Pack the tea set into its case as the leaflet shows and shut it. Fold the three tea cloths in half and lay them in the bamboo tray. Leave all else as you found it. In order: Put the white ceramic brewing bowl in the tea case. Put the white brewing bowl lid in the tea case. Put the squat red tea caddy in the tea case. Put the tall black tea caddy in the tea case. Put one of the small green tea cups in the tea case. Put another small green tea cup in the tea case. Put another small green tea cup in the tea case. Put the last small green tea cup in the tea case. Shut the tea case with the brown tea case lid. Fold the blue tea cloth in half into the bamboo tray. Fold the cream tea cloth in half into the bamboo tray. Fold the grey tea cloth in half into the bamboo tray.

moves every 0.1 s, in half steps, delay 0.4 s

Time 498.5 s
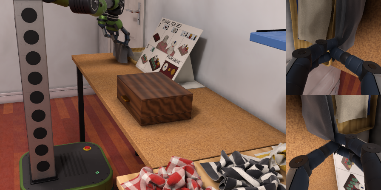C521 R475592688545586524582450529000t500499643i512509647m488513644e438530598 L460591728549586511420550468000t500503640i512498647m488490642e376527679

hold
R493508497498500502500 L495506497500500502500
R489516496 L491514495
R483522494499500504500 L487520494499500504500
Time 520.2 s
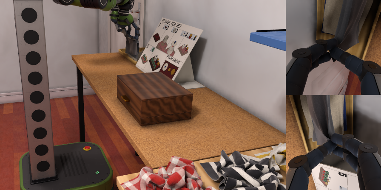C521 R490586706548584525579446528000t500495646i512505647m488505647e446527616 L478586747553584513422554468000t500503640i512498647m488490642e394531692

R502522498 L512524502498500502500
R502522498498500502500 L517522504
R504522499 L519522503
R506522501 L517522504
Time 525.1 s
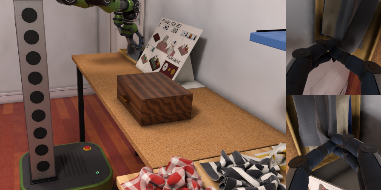C521 R495598708547584525580447528000t500495646i512505647m488505647e449525621 L481591748553584513422554468000t500503640i512498647m488490642e397531694

R506504501498500500500 L513512504
R510508503 L517518506
R512510502 L521520507500500502500
R512512502500500502500 L521520507
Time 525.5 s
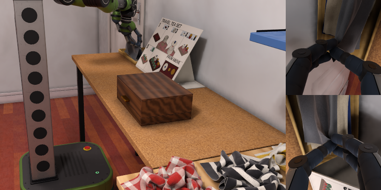C521 R493596708548584526579446528000t500495646i512505647m488505647e448525619 L479586747553584513422554468000t500503640i512498647m488490642e395531692

R512514500 L521520505
R514514502500500502500 L519522503
R514514502 L519522505498500502500
R514514502 L519522505
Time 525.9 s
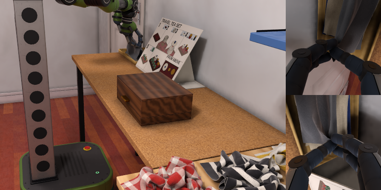C521 R495597708548584525579446528000t500495646i512505647m488505647e449525621 L482589748553584513422554468000t500503640i512498647m488490642e397531694

R514514502500500502500 L517524506
R514512502 L517524506
R514512502498500502500 L517524504500500502500
R512514502 L517524504
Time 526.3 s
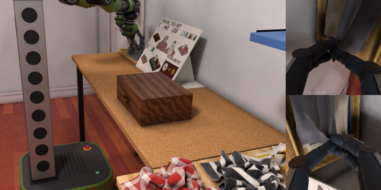C521 R497599709547585525580447528000t500495646i512505647m488505647e450524623 L485592749552584513422553468000t500503640i512498647m488490642e401531696

R514514502 L517524504500500502500
R515514504500500502500 L517524506
R514514502 L517524506500500502500
R515512504500500502500 L517524506
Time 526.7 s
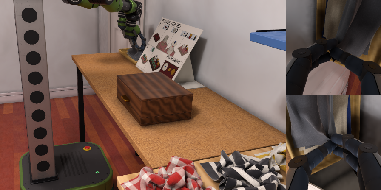C521 R500602710546585525581448529000t500495646i512505647m488505647e452523625 L488597751551585512421552468000t500503640i512498647m488490642e404530699

R515512504500500502500 L517524504498500502500
R515514504 L517524504
R514514502498500502500 L519522505
R517514504 L517522506500500502500
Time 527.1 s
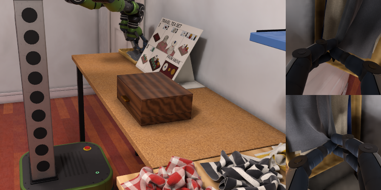C521 R502604710546586524581449529000t500495646i512505647m488505647e454521628 L490600752550586512420551468000t500503640i512498647m488490642e407530701

R517514504 L517522506
R517514504500500502500 L517522504500500502500
R515514504 L517522504
R512512502500500502500 L515518504500500502500
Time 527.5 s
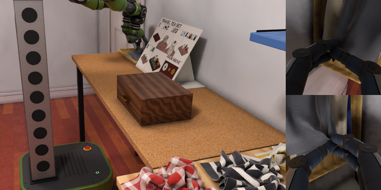C521 R504607711545586524581450529000t500495646i512505647m488505647e457519631 L493604753549586511420550467000t500503640i512498647m488490642e411529704

R508508501 L510512503
hold
hold
hold
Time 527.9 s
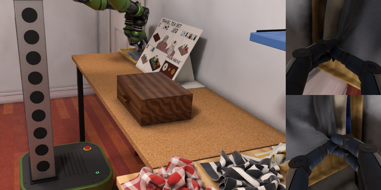C521 R507609712544587523582451529000t500495646i512505647m488505647e460516635 L496608754548587511419549467000t500503640i512498647m488490642e415528706

hold
R502498500 L500500498
R506500501
R510500503 L500500500
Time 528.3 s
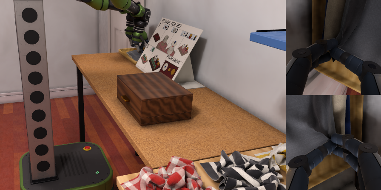C521 R509611713543587523582451529000t500495646i512505647m488505647e462514637 L498611755548587511419549467000t500503640i512498647m488490642e417528708

R510500503 L502500500
R510500503
R510500501 L502500500
hold
hold
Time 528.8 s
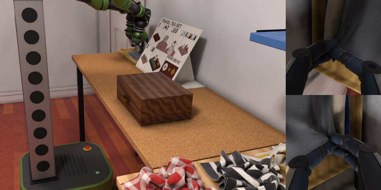C521 R509611713543587523582451529000t500495646i512505647m488505647e462513638 L498611755548587511419549467000t500503640i512498647m488490642e418528708

hold
hold
hold
hold
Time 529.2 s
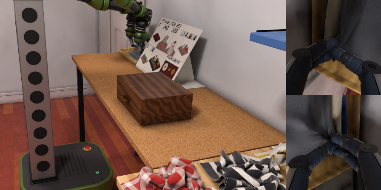C521 R511611714543587523582451529000t500495646i512505647m488505647e464511640 L499611755548587511419549467000t500503640i512498647m488490642e418527708

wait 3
R500496498t500524484i500481489m500481489 L500496498t500487493i500519488m500505498
R502494498t500506494i500497496m500497496 Lt500501500i500502496m500497502
R504494499t500485499i500514499m500515499 L502494500t500518504i500486499m500487503
R506494499t500482500i500517500m500520500 L504494499t500524505i500481500m500485504
R508494501t500476501i500523501m500522501 L504494499500500498500t500523505i500482501m500487503
R508492501500500498500t500486501i500514501m500513501 L506492499t500511502i500485501
R510492501i500507501m500505501 L506492501i500491500m500497500
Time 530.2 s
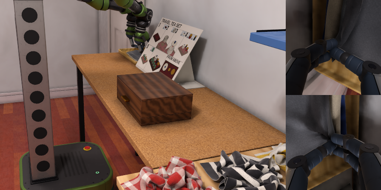C521 R512611714543587523582451529000t500495644i512506646m488506645e464511641 L499611755548587511419549467000t500503640i512497646m488488643e418527708

R510490501502500498500t500499500i500501500 L506490501502500498500
R510490503502500498500 L506492501
R510490503 L506492501
R510492503502500498500 L506492501
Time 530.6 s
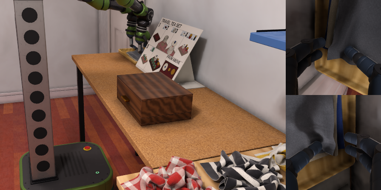C521 R513610715543587523582451529038t500472645i512527646m488527646e465510641 L500610756548587511419549467034t500527646i512477647m488474647e419527708

R510492503 L506492501500500498500
R510492501502500498500 L506492499
R510490501 L506492499502500498500
R510492501 L506492499502500498500
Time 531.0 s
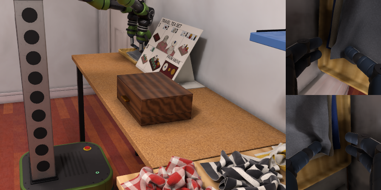C521 R515609715544586524582450529038t500472645i512527647m488527647e466509642 L501609756549586512420550467036t500527646i512474647m488474646e419527709

R508492501500500498500 L504492499
L502494500
hold
hold
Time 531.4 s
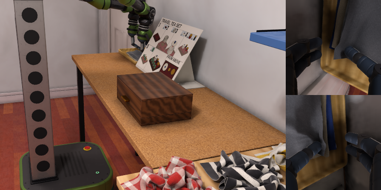C521 R517608716545586524581449529038t500472645i512527646m488527647e467509643 L502608757550586512420551467036t500527646i512474647m488474646e419527709

L500498498
hold
hold
R497488496t500491500i500509500m500508500 L497488496t500508500i500492500m500492500
R497476496t500483500i500517500m500517500 L497476496t500517500i500483500m500484500
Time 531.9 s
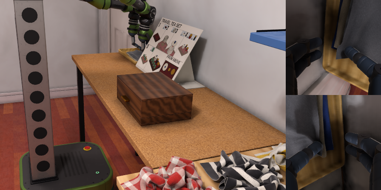C521 R518608716546586524581449529038t500472645i512527646m488527647e468508644 L503608757550586512420551468036t500527646i512474647m488474646e420527709

R493460495t500476500i500524500m500524500 L493460495t500524500i500476500m500477500
R489448494t500474500i500527500m500527499 L489448494t500526500i500473500m500473500
R476438487502500498500t500476501i500526500m500523500 L475440492502500498500t500524499i500473499m500477500
R463436481t500477500i500519500m500524499 L460436488t500522500i500479500m500479500
R448438473i500512500 L443440482t500514500
R439442470502500498500i500508499 L434442477500500498500t500510499i500491499m500489499
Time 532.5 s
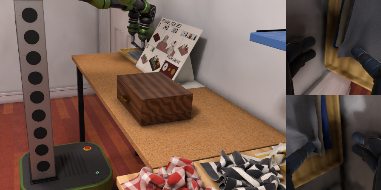C521 R518605716546586524581449529068t500456645i512542647m488542647e466510641 L503605757550586512420551468066t500542646i512459647m488460647e419527708

R434448465m500502500 L428448474500500498500t500504499
R431454459 L425452473i500497500m500497500
R431458456 L423458471
R430462452i500501500 L423462469
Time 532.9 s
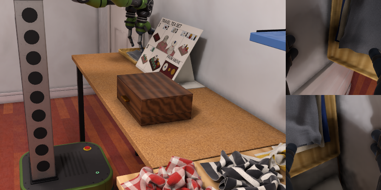C521 R514597715546585525581448529122t500429646i512568647m488570647e460517632 L499597756551585513421552468119t500569646i512432647m488434647e412529704

R430464448 L422466467
R431468445 L422468467
R433474443 L425474469
R437480442 L427478470
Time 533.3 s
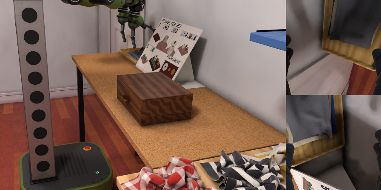C521 R502588709547585525580447528126t500425646i512573646m488574647e452524622 L486588751552585512421553468126t500575645i512425647m488426646e402531698

R442486446 L433484471
R449490453 L442488474
R458494460 L452494479
R467496468 L463496483
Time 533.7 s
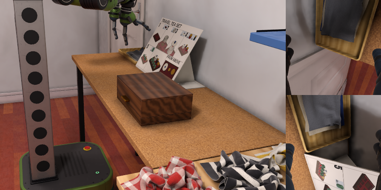C521 R492583700547585525580447528126t500425646i512574646m488574647e445528612 L474583746552585512421553468126t500575645i512426647m488426647e392531690

R479496479 L476498487
R488498488
hold
hold
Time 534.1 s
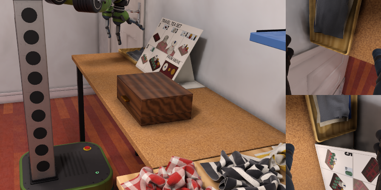C521 R484581693547585525580447528126t500425646i512574646m488574647e441530603 L465581743552585512421553468126t500575645i512426647m488426647e385529683

hold
hold
L498498498
hold
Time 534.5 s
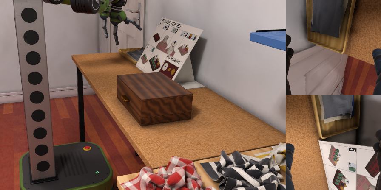C521 R481580690547585525580447528126t500425646i512574646m488574647e439530600 L461581741552585512421553468126t500575645i512426647m488426647e383529681

hold
hold
hold
hold
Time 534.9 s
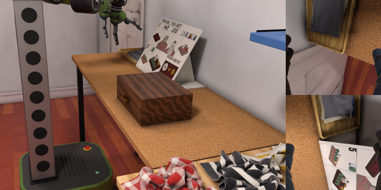C521 R481580690547585525580447528126t500425646i512574646m488574647e439530600 L461581741552585512421553468126t500575645i512426647m488426647e383529681

hold
hold
hold
hold
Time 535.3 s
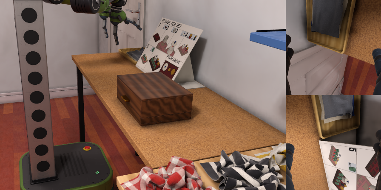C521 R481580690547585525580447528126t500425646i512574646m488574647e439530600 L461581741552585512421553468126t500575645i512426647m488426647e383529681

done
